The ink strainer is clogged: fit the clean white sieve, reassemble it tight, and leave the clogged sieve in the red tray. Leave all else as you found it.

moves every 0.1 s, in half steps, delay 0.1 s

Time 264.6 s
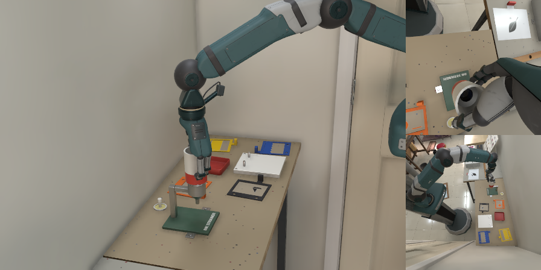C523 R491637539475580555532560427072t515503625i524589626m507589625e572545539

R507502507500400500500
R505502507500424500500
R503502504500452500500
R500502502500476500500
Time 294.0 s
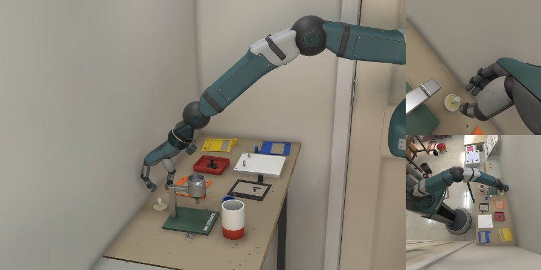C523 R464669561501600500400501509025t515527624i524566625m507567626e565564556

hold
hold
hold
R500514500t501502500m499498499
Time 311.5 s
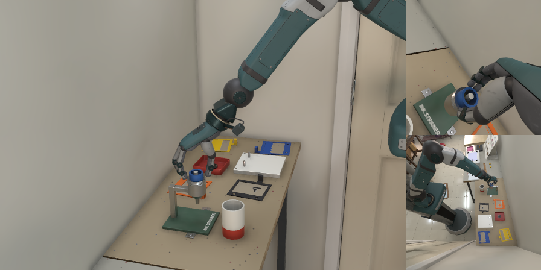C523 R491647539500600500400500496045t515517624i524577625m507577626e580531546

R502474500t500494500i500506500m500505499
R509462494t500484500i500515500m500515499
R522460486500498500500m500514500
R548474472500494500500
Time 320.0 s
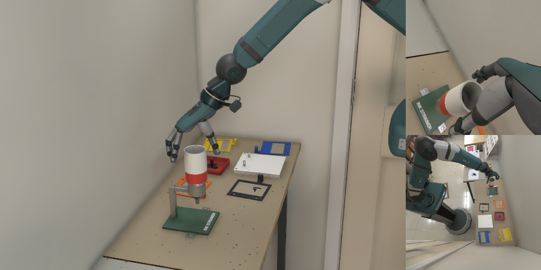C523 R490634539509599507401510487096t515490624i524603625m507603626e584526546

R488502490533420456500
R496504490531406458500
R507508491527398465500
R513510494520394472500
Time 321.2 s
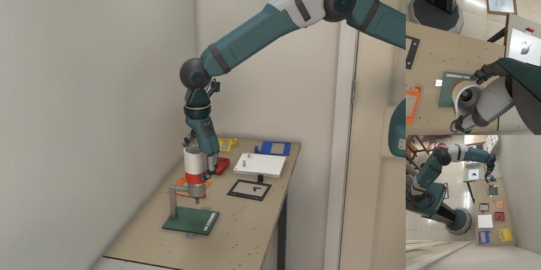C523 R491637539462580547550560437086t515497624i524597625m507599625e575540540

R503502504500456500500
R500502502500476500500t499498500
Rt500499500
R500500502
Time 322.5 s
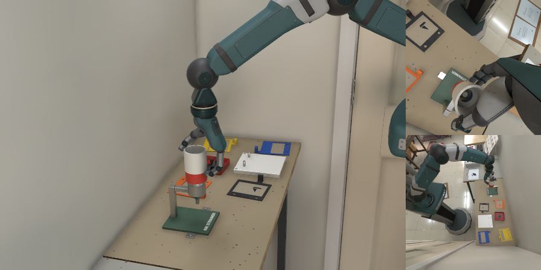C523 R492637539446580526572560465074t515500625i524590625m506590625e576538541

R501500496500522500500i500493500m500493500
R499502494500546500500
R497502492500574500500
R492500491500596502500
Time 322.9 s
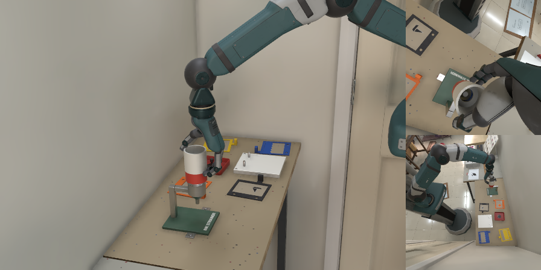C523 R492637539452580535565560453072t515502624i524589625m506590625e575539540

R490502491500606502500
R489502494500612502500
R488502498500616502500
R486500500500616502500t502514501i499495501
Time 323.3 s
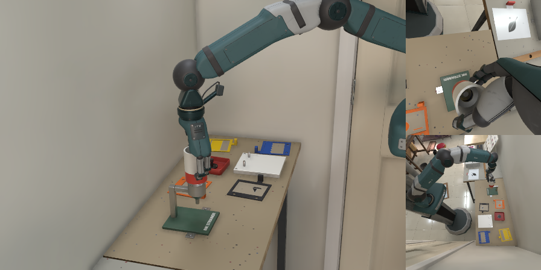C523 R491637539483580557524560424072t515502624i524589625m507590625e571547539

R487500504500618502500
R487502506500618500500
R489502508500618500500
R492502512500620500500
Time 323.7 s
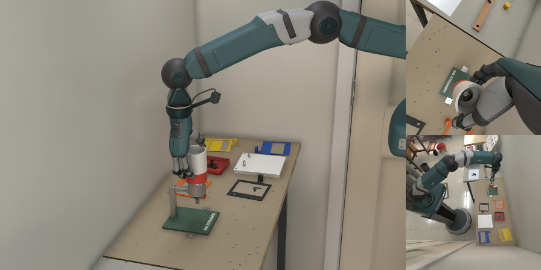C523 R490637539537580547451560437072t516502625i524589626m507590625e567555542

R494502513500620500500
R496502515500620500500
R499502516500620500500
R502502514500618500500
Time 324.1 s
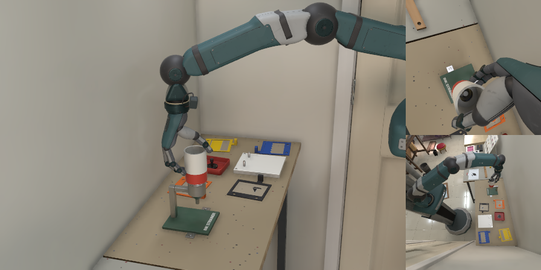C523 R490638539560580501420560498072t516502625i524589626m507590625e567555546

R504502513500616498500
R508502513500616498500
R510502511500616498500
R512502508500614498500
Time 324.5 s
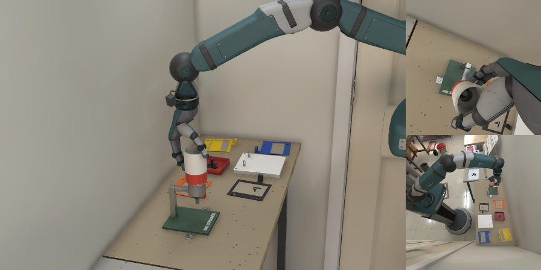C523 R490638540540580455446560560072t516502625i524588626m507589625e571547549

R513502506500612498500
R513502504500610498500t499514500i499495500m500495500
R512502500500608498500
R512502498500606500500
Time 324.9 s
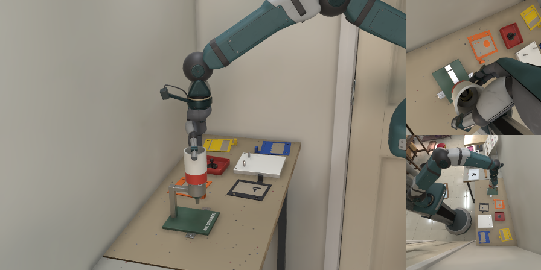C523 R491638540500580440500560580072t516502625i524588626m506589625e575539548

R511502496500600500500
R509500494500584500500
R508500497500558498500
R504500497500532500500
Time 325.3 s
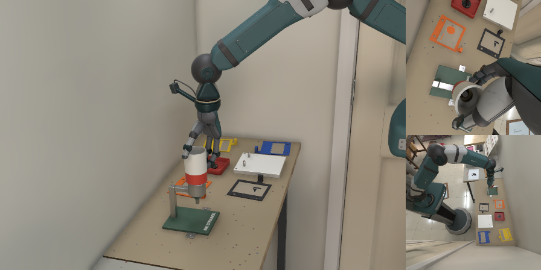C523 R491638540456580459558560555072t515502624i524588626m506589625e577535546

hold
R502500502t502514501i499496500
R502502502500500500500
hold
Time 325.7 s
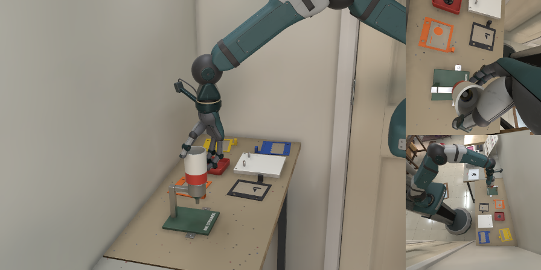C523 R492638540451580466566560546072t515502624i524588626m506589625e577535545

hold
Rt500507500i500498500m500498500
Rt499500500i500501500m500501500
Rt500498500i500502500m500502500
Rt500497500i500505500m500505500
Rt500498500
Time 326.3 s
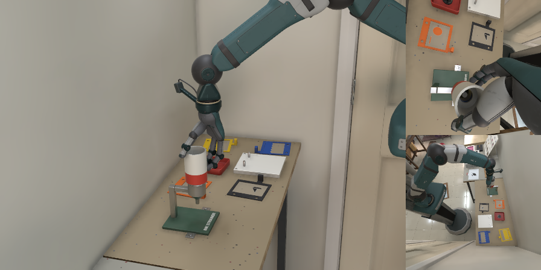C523 R492638540451580466566560545076t515498624i524589626m506589625e577535545

R500498500
hold
Ri500502500m500503500
R500500500500492500500t500499500i500504500m500505500
R498498502500478500500i500504500
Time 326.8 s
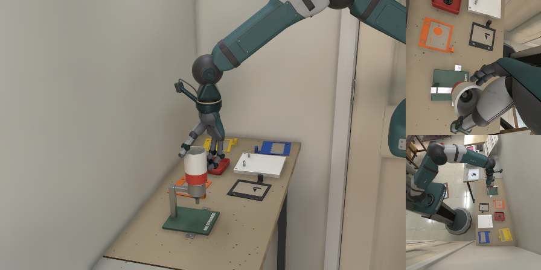C523 R492638540451580466566560546083t515496624i524594626m507594625e578535545

R497498505500456500500i500503500
R493498505500430500500
R491498506500408502500
R489500506500398502500
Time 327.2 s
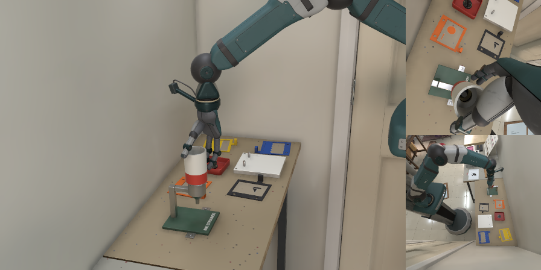C523 R492638540464580452548560564088t515495624i524598626m507598625e577536547

R489498504500394500500
R488500500500390500500
R487500496500388500500
R489500494500388500500
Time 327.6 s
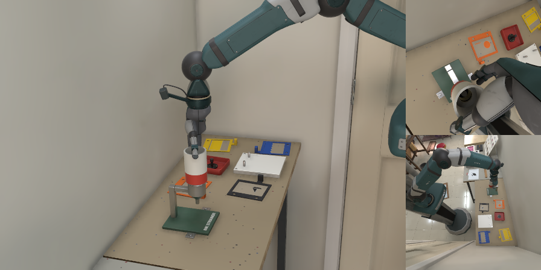C523 R491637540508580440490560579088t515495624i524598626m507598625e574541549

R491500493500386500500
R492500491500384502500
R494500489500384502500
R496500487500384500500
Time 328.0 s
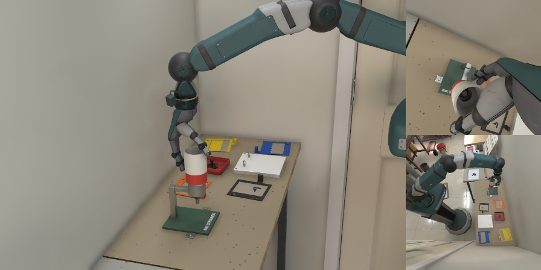C523 R490638540550580466434560545088t515495624i524598626m507598625e569549548

R498500486500382500500
R502500488500380500500
R506500487500380500500
R508498488500382500500
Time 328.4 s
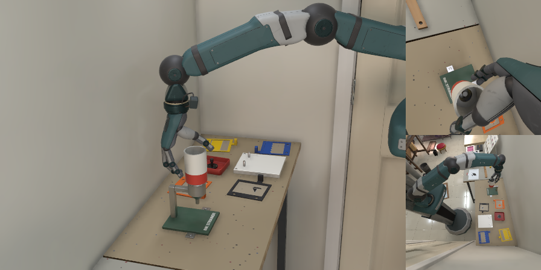C523 R490638539559580510421560487088t515495624i524598626m507598625e567556545

R511498490500382500500
R513500494500382500500
R514500498500382500500
R514498498500384500500
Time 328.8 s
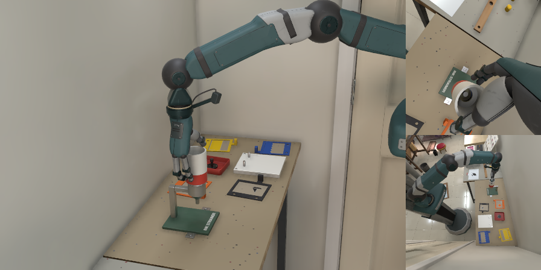C523 R491638538524580555467560427088t515495624i524598626m507598625e569552541

R512498502500386498500
R511500504500386498500
R511502506500390500500t500503501m500499500
R512502508500396500500t500508501i500498500m500497500
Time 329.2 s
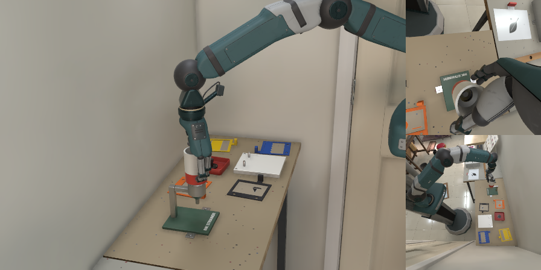C523 R491637538475580555533560427088t515495624i524598626m507598625e573544539

R508500509500414500500t500502500i500501500m500499500
R503502506500440500500t500505500i500498500m500497500
R500502502500466500500t500508501i500496501m500496500
R502500500500486498500t500511501i499495501m500495500
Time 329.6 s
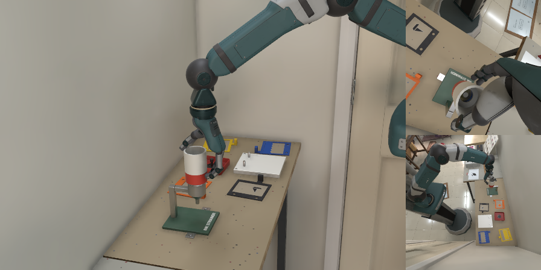C523 R492638539448580532568561458083t516499625i524598626m506596625e576538540

R502500500t499511501i499496501
Rt499512500i500496500m500496500
Ri500496500
Rm500496500
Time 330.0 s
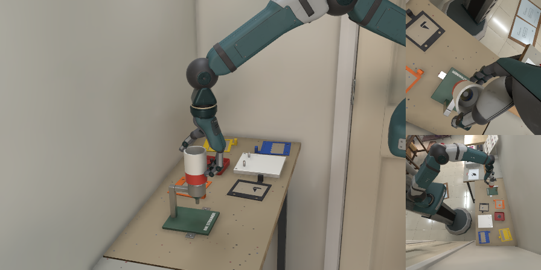C523 R491638539446580526572560465074t517503625i523592627m506591625e576538541

R502502498500508500500m500497500
R501502496500522500500t499511500i500498500
R499502494500546500500
R497502492500576500500
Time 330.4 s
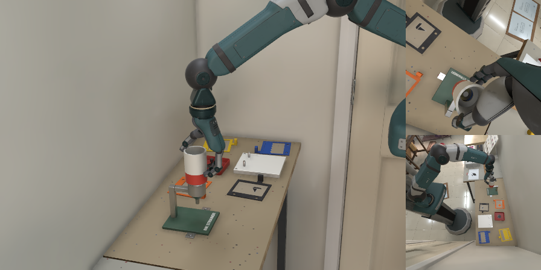C523 R491638539449580532568560458073t516503625i524591626m507591625e576538540

R494502491500598500500
R490504489500608500500
R488504492500614502500t501511501
R487502496500618502500
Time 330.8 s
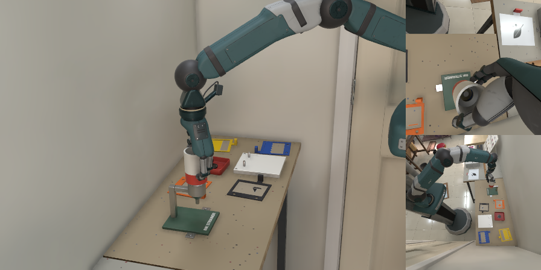C523 R491638539482580557525560424073t516503625i524592626m507591625e572545539

R486502498500618500500i499498500
R486504500500620500500
R487504504500620502500
R487502508500622502500
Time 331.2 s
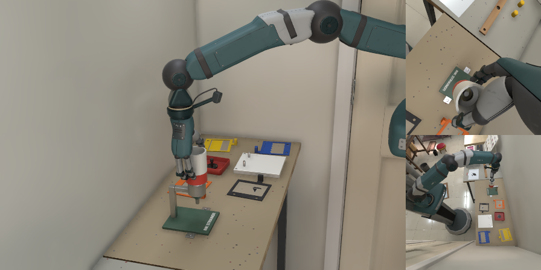C523 R491638539532580551459560432073t516503625i523592626m507591625e568553541

R489504510500622500500
R492504513500622500500
R494504515500622500500
R496502515500622500500
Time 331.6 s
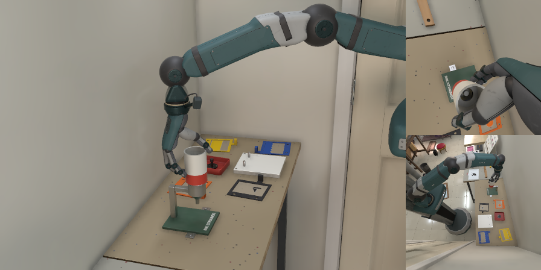C523 R490638539558580515423560480073t517503625i523592626m507591625e567556545

R500502514500622500500t500511500
R503504516500620500500
R506504513500618500500
R508502511500618500500
